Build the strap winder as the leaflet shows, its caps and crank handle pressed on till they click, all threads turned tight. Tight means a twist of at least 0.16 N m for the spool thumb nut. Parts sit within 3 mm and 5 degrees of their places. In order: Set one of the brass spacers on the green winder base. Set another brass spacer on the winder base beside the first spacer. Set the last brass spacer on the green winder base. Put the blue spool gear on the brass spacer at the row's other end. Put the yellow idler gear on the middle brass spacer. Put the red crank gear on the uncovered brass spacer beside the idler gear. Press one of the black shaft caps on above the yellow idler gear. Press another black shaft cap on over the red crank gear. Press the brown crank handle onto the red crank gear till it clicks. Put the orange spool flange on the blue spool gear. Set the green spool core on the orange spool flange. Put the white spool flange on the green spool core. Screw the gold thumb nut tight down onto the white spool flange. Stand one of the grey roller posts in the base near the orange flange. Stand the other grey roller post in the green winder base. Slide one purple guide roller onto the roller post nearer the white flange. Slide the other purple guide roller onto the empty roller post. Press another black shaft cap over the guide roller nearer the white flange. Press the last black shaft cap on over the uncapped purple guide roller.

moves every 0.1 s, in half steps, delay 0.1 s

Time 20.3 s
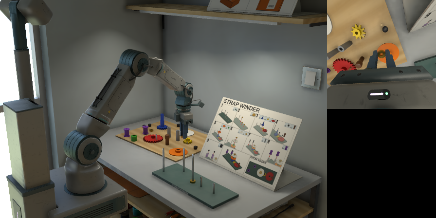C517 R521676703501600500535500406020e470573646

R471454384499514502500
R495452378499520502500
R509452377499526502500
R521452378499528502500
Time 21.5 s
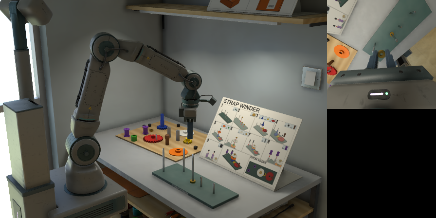C517 R528648630500600500487500401020e449554612

R533550425
R521574448
R516586463
R512592479
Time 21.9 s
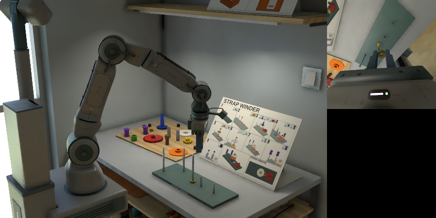C517 R534655614500600500476500403020e457556611

R506590487500502500500
R502574495
R501554498
R500528500
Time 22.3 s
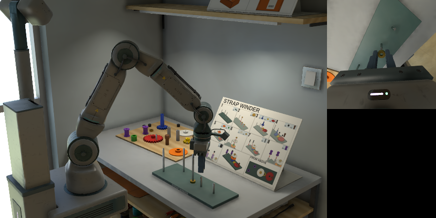C517 R536675609499600500475500403020e468561612

hold
hold
hold
R500500500
R500504500
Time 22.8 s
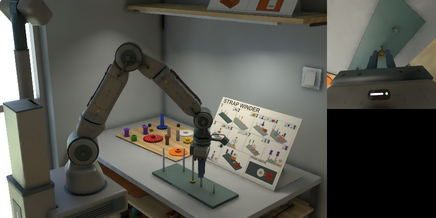C517 R536679609500600500475500403020e470562612

R500510500
R500520500
R500534500
R500546500500500500505
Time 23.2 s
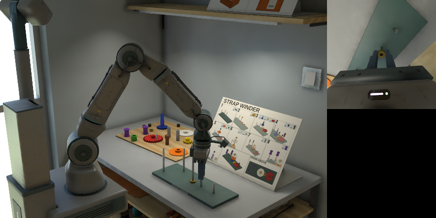C517 R536682609500600500475500403020e471563612

R502546501
R500538500
R500520500
R500508500
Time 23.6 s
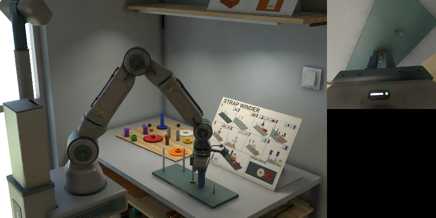C517 R536691609500600500475500403020e477566613

hold
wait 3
R500500500501500498511
hold
hold
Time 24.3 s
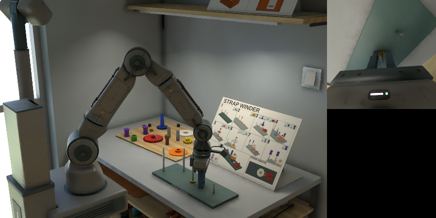C517 R536691609500600500475500403028e477567613

hold
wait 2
R500480500
R500458500
R500440500
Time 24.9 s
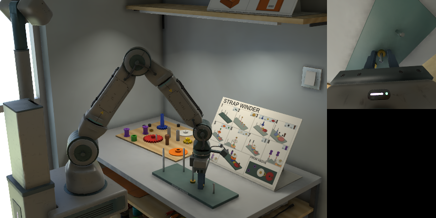C517 R536691609500600500475501403031e476566613

R500434504497498501503
R505432528
R511436560500496500500
R513462593500492500500
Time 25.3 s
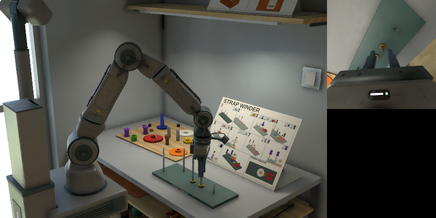C517 R537676611500600500476500403034e468561613

R512488619500490500500
R502504632500492500500
R491506634500492500500
R479504631500492500500
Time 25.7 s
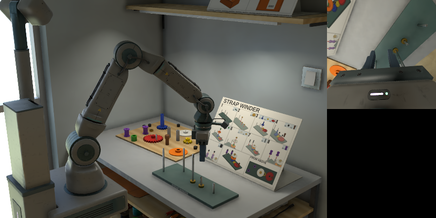C517 R539672634500600500482500402034e468562621

R474504631502492501500
R466504630502492501500
R462506625500492500500
R457506625500488500500
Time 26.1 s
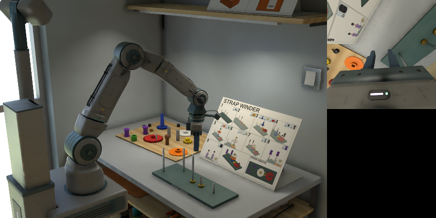C517 R534672662500600500488500401034e467565631

R453504626500486500500
R450504622502484501500
R448504621503484499500
R446504621501486498500
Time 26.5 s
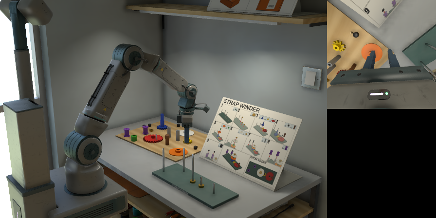C517 R525673689500600500497500400034e466568642

R442504621500486500500
R440504620500486500500
R440506615502486501500
R437504616502486501500
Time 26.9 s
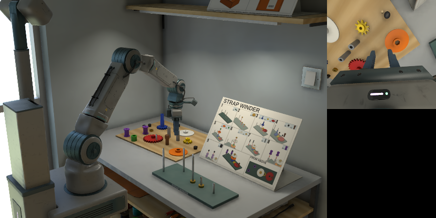C517 R513674714500600499508499400034e463574655

R435504616500488500500
R435504616500488500500
R435506616500488500500
R438508610502484501500
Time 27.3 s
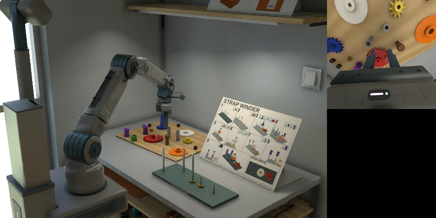C517 R502675736500600499516499401034e460584668

R438514604502482501500
R446522592
R454532578501496498500
R469538554
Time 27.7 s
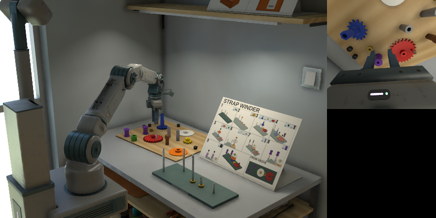C517 R489677759499600500527500404034e456599682

R483538529
R495524511
hold
hold
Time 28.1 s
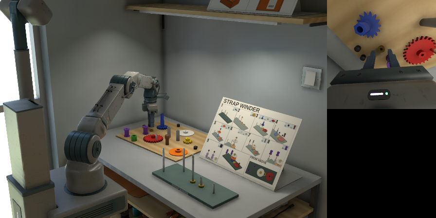C517 R483685769500600500527499404034e454609688

hold
hold
R503514499
R503528499
R503536499
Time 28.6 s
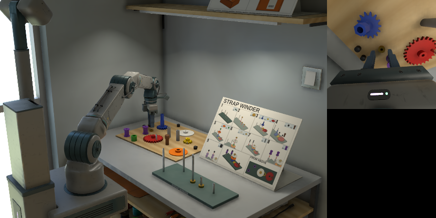C517 R483686769500600500527500404034e454609688

R502530501
R502518501
hold
hold
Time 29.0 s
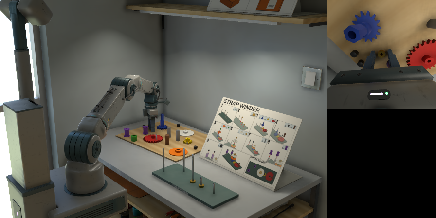C517 R484693769500600500527500404034e454612688

R501498498500500500495
hold
R500500500500500500495
hold
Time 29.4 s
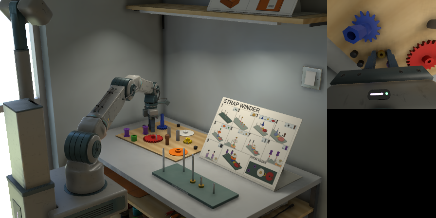C517 R484692769500600500527500404029e455612688

R498500499500500500495
hold
R500498500500500500495
hold
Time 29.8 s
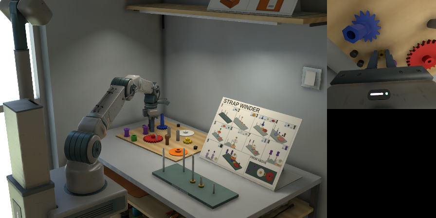C517 R483693769500600500527500404020e454612688

hold
hold
R502478496
R506454487
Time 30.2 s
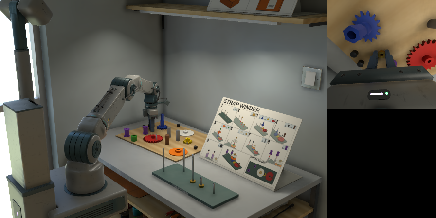C517 R483692769500600500527500404020e454612688

R516434459
R529432425
R539444397
R545462380e522398416
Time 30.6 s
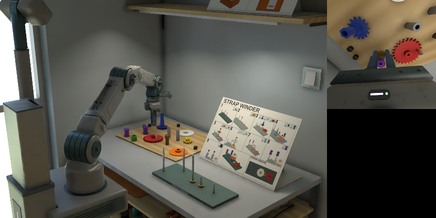C517 R487681761500600500527500404020e455599682

R548482373e522412416
R549492371
R549498371
R549498371
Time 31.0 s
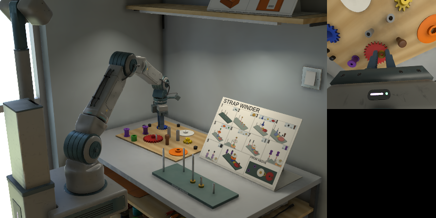C517 R497676731500600500527500404020e459579664

R550498369
R549498371
R548498373
R548500373
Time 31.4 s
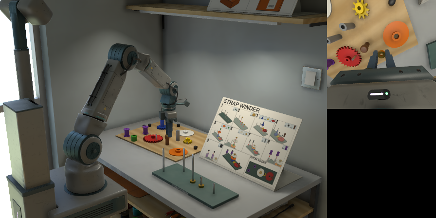C517 R507676704500600500527500404020e460569648

R549500371
R549498371
R551498372
R551498372
